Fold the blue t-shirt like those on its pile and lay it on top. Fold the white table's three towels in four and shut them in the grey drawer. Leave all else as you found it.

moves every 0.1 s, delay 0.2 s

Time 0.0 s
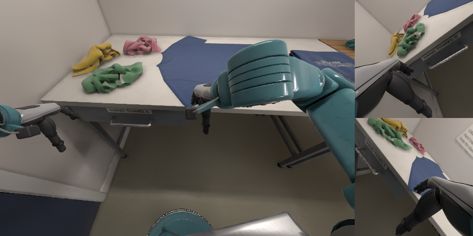C550 R518569312500600500481500598096t515488623i521606624m504606625e589545309 L416576300500600500519500402096t515512623i521394624m504394625e374560229 E490552

hold
R500499500 L500499500
R500495499e502493498 L500495500e501496499
R500490499e503486496 L500490499e502492498
R500486499e504481494 L500486499e502488498
R500483500e505478492 L500483499e503485497
R500479500501500500500e505474490 L500479500501500500500e504481497
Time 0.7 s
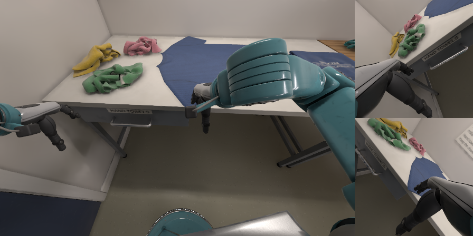C550 R518568312500600500481500598096t515488623i521606624m504606625e589544309 L416576301500600500519500402096t515512623i521394624m504394625e374560230 E490552

R501476499e505472490 L501476499e504479497
R501473499e504471491 L500473500e504479500
R500474500e503473491 L500474501e504479501
R499476500e503474491 L500476500e504479499
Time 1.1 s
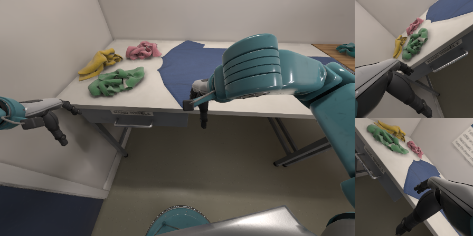C550 R517568317500600501481499598096t515488623i521606624m504606625e590541310 L415575306500600501519501402096t515512623i521394624m504394625e375561234 E490552

R500478500e503475491 L500478499e504479497
R500479500e504475491 L500479499e504480497
R500479500e503476491 L500479500e504480498
R500479500e503477492 L500480500e504480497
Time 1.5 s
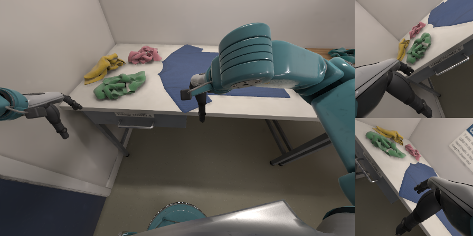C550 R516567321500600501481499598096t515488623i521606624m504606625e590538311 L414574310500600501519501402096t515512623i521394624m504394625e376560237 E490552

R501478500e503476492 L499475500e503477497
R504501499e500501501 L503500500500500501500
L502498499500500500500
hold
